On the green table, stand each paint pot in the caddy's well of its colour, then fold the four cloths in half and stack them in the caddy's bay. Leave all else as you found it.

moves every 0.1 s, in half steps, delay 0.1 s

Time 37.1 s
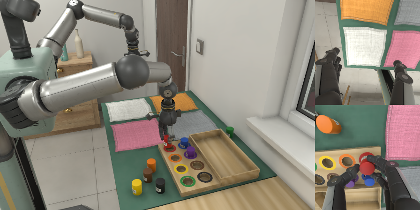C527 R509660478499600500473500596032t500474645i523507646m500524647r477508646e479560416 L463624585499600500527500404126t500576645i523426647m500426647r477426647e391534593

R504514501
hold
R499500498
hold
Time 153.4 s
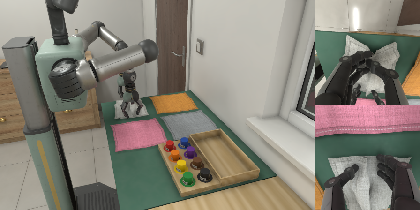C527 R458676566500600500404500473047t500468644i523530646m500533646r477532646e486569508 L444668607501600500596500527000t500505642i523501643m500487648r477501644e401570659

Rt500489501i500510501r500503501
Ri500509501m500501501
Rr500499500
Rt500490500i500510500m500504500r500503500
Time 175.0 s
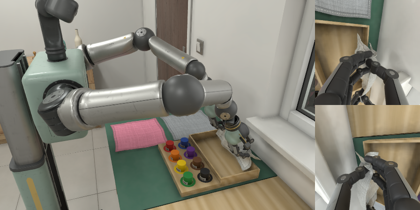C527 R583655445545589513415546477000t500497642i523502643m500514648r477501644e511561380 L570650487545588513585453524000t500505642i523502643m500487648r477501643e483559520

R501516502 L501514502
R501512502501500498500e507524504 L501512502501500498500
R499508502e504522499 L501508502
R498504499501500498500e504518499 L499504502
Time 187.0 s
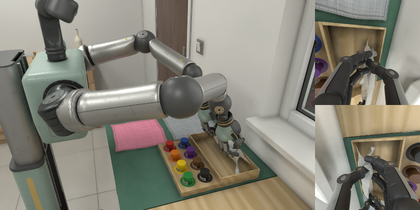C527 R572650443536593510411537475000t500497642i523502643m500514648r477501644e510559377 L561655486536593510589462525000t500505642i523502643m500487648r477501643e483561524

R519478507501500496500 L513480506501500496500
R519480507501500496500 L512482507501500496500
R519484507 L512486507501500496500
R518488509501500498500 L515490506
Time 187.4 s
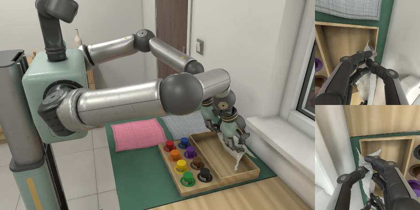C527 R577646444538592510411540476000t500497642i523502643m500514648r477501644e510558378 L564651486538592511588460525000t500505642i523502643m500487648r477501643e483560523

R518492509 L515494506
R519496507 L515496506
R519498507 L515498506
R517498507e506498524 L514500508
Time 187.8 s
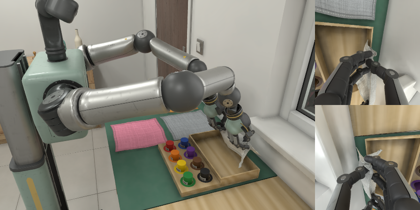C527 R582644446539592511412540476000t500497642i523502643m500514648r477501644e511558381 L569650488539591511588459524000t500505642i523502643m500487648r477501643e483561521

R517498507 L514500508
R517498507 L513500506
R511502505 L509502505
R510504503 L507504504
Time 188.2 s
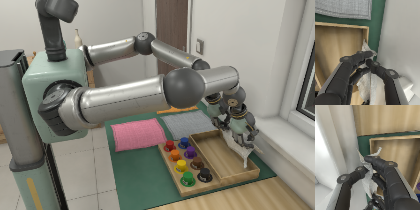C527 R586645447539592511412540476000t500497642i523502643m500514648r477501644e512558385 L573651489539591511588459524000t500505642i523502643m500487648r477501643e484564518

R505504503 L505504503
R501504502 L503506503
R498504501 L501504504
L497502503
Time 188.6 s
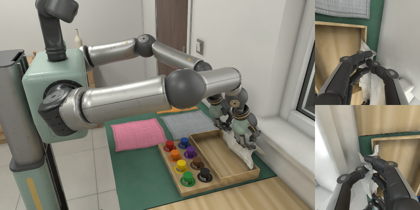C527 R588646448539592511412540476000t500497642i523502643m500514648r477501644e512559386 L575652489539591511588459524000t500505642i523502643m500487648r477501643e484565517

L496500501
R498498501
hold
hold
hold
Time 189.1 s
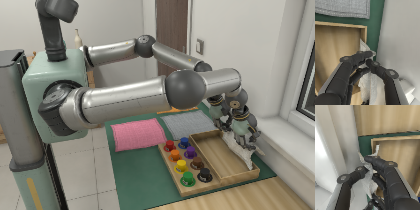C527 R588647448539592511412540476000t500497642i523502643m500514648r477501644e513559386 L575653489539591511588459524000t500505642i523502643m500487648r477501643e484565517

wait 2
R494500500 L496500501
R492502500 L494502500
R490504499 L490506499
R488506499 L487508501
R486508498 L487508501
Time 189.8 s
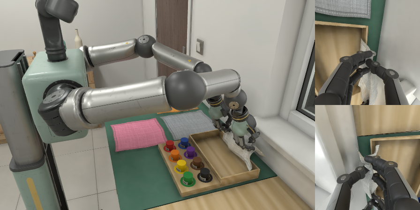C527 R587647447539591511412540476000t500497642i523502643m500514648r477501644e512560386 L574654489539591511588459524000t500505642i523502643m500487648r477501643e484565518

R486508496 L488508499
R486508496 L488508499
R484510498 L488508499
R486510498 L488508499
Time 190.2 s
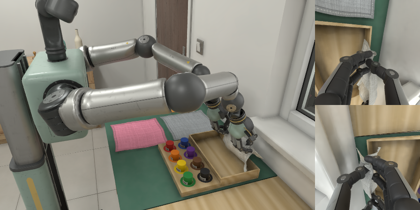C527 R584650447539591511412540476000t500497642i523502643m500514648r477501644e512561383 L572656488539591511588459524000t500505642i523502643m500487648r477501643e484566519

R486510498 L488508499
R486510498 L488508499499500502500
R486510496 L488508499
R486510496499500502500 L488508499
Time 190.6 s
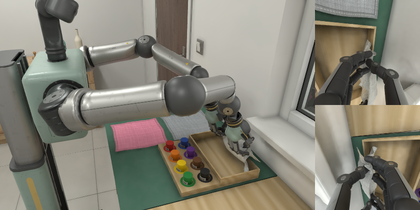C527 R582653446539591511412540476000t500497642i523502643m500514648r477501644e512562382 L570658488539592511588460525000t500505642i523502643m500487648r477501643e484567520

R486510498 L486508498
R486510498 L486508498
R486512498 L488508499498500501500
R488510499 L492506500
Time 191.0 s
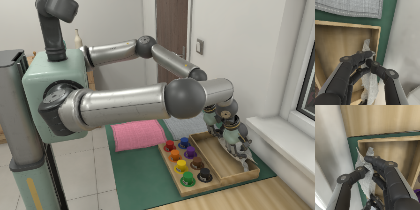C527 R579655445538592510411540476000t500497642i523502643m500514648r477501644e512563381 L567660487538592511588460524000t500505642i523502643m500487648r477501643e484567521

R490506497499500502500 L492504500
hold
hold
hold
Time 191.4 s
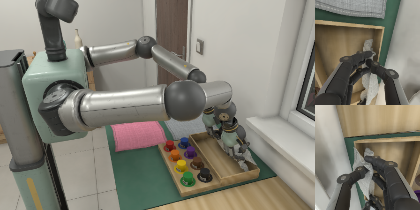C527 R578657445537592510411539476000t500497642i523502643m500514648r477501644e512563380 L566662487538592510589461525000t500505642i523502643m500487648r477501643e484568522

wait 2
R496500501 L496500501
R494502500 L491504502499500502500
R492506500 L487508501
R490508499 L488508499499500502500
R488508499 L488508499499500504500
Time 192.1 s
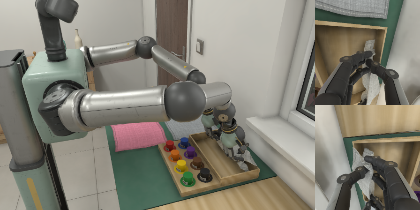C527 R577659444537592510411539476000t500497642i523502643m500514648r477501644e512564379 L565663487536593510589462525000t500505642i523502643m500487648r477501643e484568522

R490508499 L486508498
R489510501 L486508498499500502500
R489510501 L485510500499500504500
R490510499 L485510500499500504500
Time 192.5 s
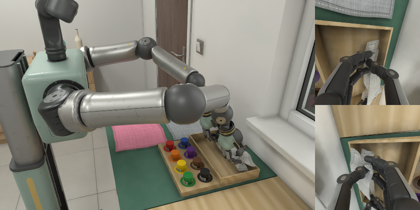C527 R575661444537592510411539476000t500497642i523502643m500514648r477501644e512565379 L563665486534593509590464525000t500505642i523502643m500487648r477501643e485569523

R490510499 L486510498499500504500
R490508499 L486508498
R490508499 L486508498499500504500
R490508499 L486508498499500504500
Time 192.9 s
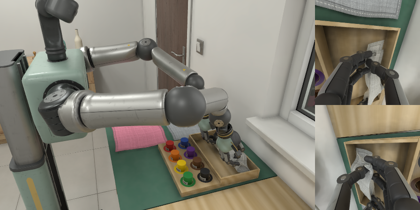C527 R573664444537592510411539476000t500497642i523502643m500514648r477501644e512566378 L560668485532594509591467525000t500505642i523502643m500487648r477501643e485570523

R490510499 L488508499499500504500
R492510500 L487508501499500504500
R492510500 L487506501499500504500
R490510499499500502500 L486506498499500504500
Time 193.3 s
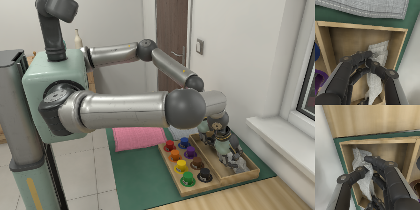C527 R572666444537592510411539476000t500497642i523502643m500514648r477501644e512568378 L558670485529595508592470525000t500505642i523502643m500487648r477501643e485571523

R490510499 L488506499499500504500
R494508500 L490506499499500504500
R496504501 L492504500
R496500501
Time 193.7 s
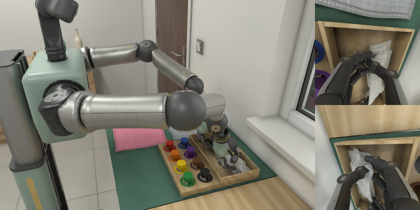C527 R571669443536593510411538475000t500497642i523502643m500514648r477501644e512569377 L556672485526596508593473526000t500505642i523502643m500487648r477501643e485572523

hold
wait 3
Rt500505497i500501500m500488495r500501500 Lt500493496i500497500m500513495r500498500
Rt500492501i500511502m500498497r500511502 Lt500506500i500486502m500501497r500487502
Rt500478503i500520503m500510498r500522503 Lt500520502i500475503m500489498r500481502
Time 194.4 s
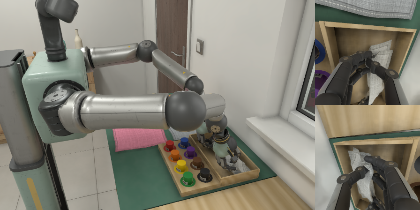C527 R570669443536593510411538475000t500497642i523502643m500514648r477502644e512569377 L556672484526596508593473525000t500505642i523501643m500487648r477500643e485572523

Rt500474504i500520503m500514499r500523503 Lt500524503m500484499r500478503
Rt500477502i500518501m500515500r500518501 Lt500522502i500481502m500484500r500480502
Rt500487501i500511501m500508500 Lt500513501m500491500
Rt500494500i500506500 Lt500506500m500497500
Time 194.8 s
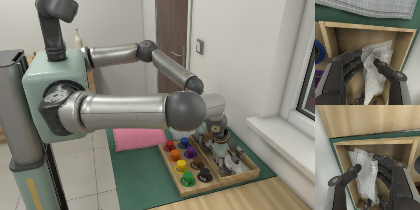C527 R570669443536593510411538475037t500472645i523526646m500527647r477526647e512569377 L556672484526596508593473525037t500528645i523475647m500473647r477475647e485572523

hold
hold
hold
R496496501 L496494501
R494492500 L494492500
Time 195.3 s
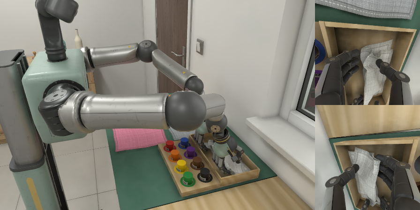C527 R570669443536593510411538475040t500470645i523528646m500528647r477528646e512569377 L556672484526596508593473525040t500530645i523473647m500472647r477472647e485572523

R492488498 L492488500
R488486497 L491486502
R488486499e499488504 L492484500
R488486499e499488504 L490484499e499488498
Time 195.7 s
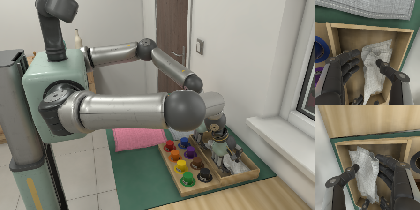C527 R569666443537593510411538476040t500470645i523528646m500528647r477528646e512567376 L554669484526596508593473525040t500530645i523473647m500472647r477472647e485570524

R488484499 L490484499
R488484499 L490484499
R490484499 L492484500
R488484499 L492484500
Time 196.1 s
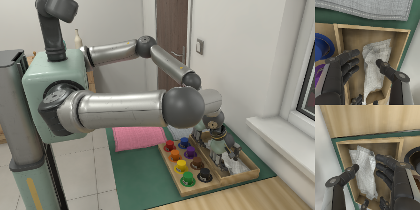C527 R567664442537593510411538475040t500470645i523528646m500528647r477528646e511565375 L553666484526596508593473526040t500530645i523473647m500472647r477472647e484568525

R486480498 L488480499
R486476496 L488474497
R484474498 L488472499
R482472497 L486470498
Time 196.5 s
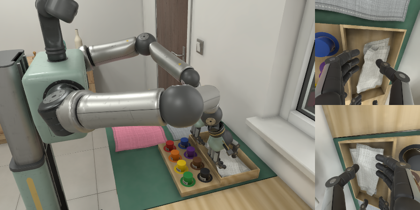C527 R564660442536593510411538475040t500470645i523528646m500528647r477528646e510563373 L551662483526596508593473525040t500530645i523473647m500472647r477472647e483565526

R482470497 L486470498
R484472498 L488472499
R488474499 L490476499
R490482497 L492482500
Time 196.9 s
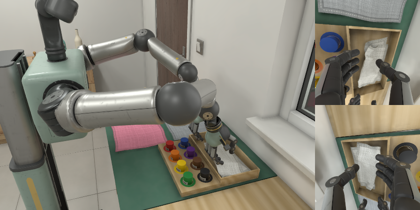C527 R561654441537592510411538475040t500470645i523528646m500528647r477528646e508560371 L549656483526596508593473526040t500530645i523473647m500472647r477472647e482561527

R494490500 L494490500
R496496501
L498498501
hold
hold
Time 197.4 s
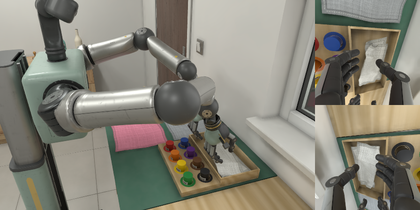C527 R561652441536593510411538476040t500470645i523528646m500528647r477528646e507559370 L548654483526596508593473526040t500530645i523473647m500472647r477472647e482560528

R501502502497500503500
R505506503496500507500t500502500i500498500m500498500r500499500
R509512505497500510500t500505500i500495500m500495500r500495500
R511516505497500512500t500509500i500492500m500491500r500492500
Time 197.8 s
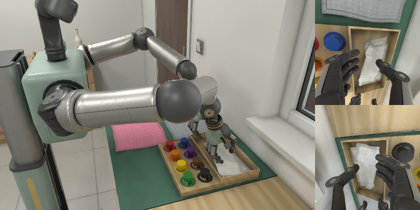C527 R562653441533594509409534475039t500471645i523527646m500527647r477528646e508560372 L548654482526596508593473526040t500530645i523473647m500472647r477472647e482560528

R511516505497498512500t500511500i500490500m500489500r500489500
R511514505497500512500t500503500i500499500m500499500r500499500
R513516506497500512500t500505498i500497499m500498499r500497499
R513516506495500511500t500501500i500499500m500498500r500499500
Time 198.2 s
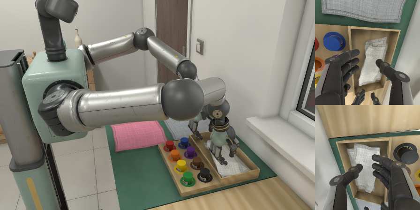C527 R565657442524597507407525474023t500479645i523520647m500519647r477520647e511561377 L548654482526596508593473526040t500530645i523473647m500472647r477472647e482560528

R513516506495500511500t500504500i500496500m500495500r500496500
R511516505497500512500i500496501r500496501
R512516503497500512500t500504500i500496500m500496500r500496500
R511516505497500512500t500504499i500498499m500498499r500498499
